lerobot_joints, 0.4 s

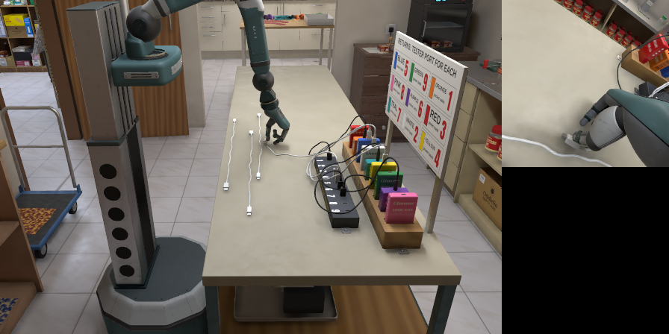R joints 3 57 114 -6 15, 489 2 20, -35 18 -92, 89 -26 -38, 6, tips 15 32 124, 15 61 126, 6 44 75. Torso joints 800. Base. Camera 437 -1443 639, -2 89 -45, 100 1 -1
{"j1.pos": 2.8, "j2.pos": 56.7, "j3.pos": 114.3, "j4.pos": -6.0, "j5.pos": 15.3, "grip.pos": 6, "thumb_x.pos": 15.5, "thumb_y.pos": 32.0, "thumb_z.pos": 124.5, "index_x.pos": 15.3, "index_y.pos": 61.4, "index_z.pos": 125.7, "middle_x.pos": 6.2, "middle_y.pos": 43.6, "middle_z.pos": 74.6, "t1.pos": 800.4, "forward.pos": 0.0, "left.pos": 0.0, "turn_left.pos": 0.0}

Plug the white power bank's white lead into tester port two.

{"j1.pos": 2.6, "j2.pos": 58.6, "j3.pos": 124.2, "j4.pos": -32.1, "j5.pos": 16.6, "grip.pos": 8, "thumb_x.pos": 15.5, "thumb_y.pos": 31.8, "thumb_z.pos": 124.5, "index_x.pos": 14.5, "index_y.pos": 64.4, "index_z.pos": 126.4, "middle_x.pos": 6.2, "middle_y.pos": 43.5, "middle_z.pos": 74.6, "t1.pos": 800.2, "forward.pos": 0.0, "left.pos": 0.0, "turn_left.pos": 0.0}
